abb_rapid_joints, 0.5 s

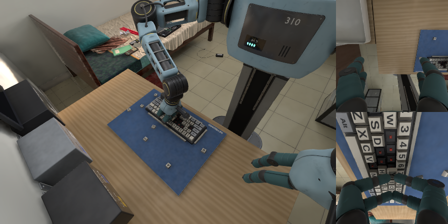R joints 91 45 -113 113 -103 83 -109, 410 -212 46, -1 -26 -97, 100 -1 -1, 5, tips 19 -10 109, 19 11 110, -19 6 107, -19 -6 107. L joints 113 40 -98 83 -74 99 -48, 524 212 296, 0 0 -100, 0 -100 0, 112, tips 19 66 131, 19 -66 131, -19 -66 131, -19 66 131. Torso joints 691. Base. Camera 682 110 606, -40 -47 -79, -68 73 -9
T_ROB_R: MoveAbsJ [91.3,44.6,-113.3,112.9,-103.2,83.3,-108.8], vmax, fine, tool0;
T_ROB_R: g_MoveTo 4.7;
T_ROB_R: Set_thumb [18.6,-9.7,109.4];
T_ROB_R: Set_index [18.6,11.2,109.7];
T_ROB_R: Set_middle [-18.6,6.1,107.3];
T_ROB_R: Set_ring [-18.6,-5.8,107.3];
T_ROB_L: MoveAbsJ [112.9,40.4,-98.4,82.6,-73.6,98.8,-47.8], vmax, fine, tool0;
T_ROB_L: g_MoveTo 111.7;
T_ROB_L: Set_thumb [18.6,66.1,131.0];
T_ROB_L: Set_index [18.6,-66.1,131.0];
T_ROB_L: Set_middle [-18.6,-66.1,131.0];
T_ROB_L: Set_ring [-18.6,66.1,131.0];
Set_torso [690.7];
Set_base [0.0,0.0,0.0];

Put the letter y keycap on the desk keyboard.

T_ROB_R: MoveAbsJ [91.3,43.9,-115.6,112.9,-104.3,81.2,-107.7], vmax, fine, tool0;
T_ROB_R: g_MoveTo 0.0;
T_ROB_R: Set_thumb [18.5,-5.3,106.5];
T_ROB_R: Set_index [18.6,3.2,103.8];
T_ROB_R: Set_middle [-18.6,2.7,104.6];
T_ROB_R: Set_ring [-18.6,-2.5,104.6];
T_ROB_L: MoveAbsJ [113.0,40.3,-98.3,82.5,-73.5,98.9,-47.8], vmax, fine, tool0;
Set_torso [689.8];
Set_base [-0.1,-0.1,0.0];
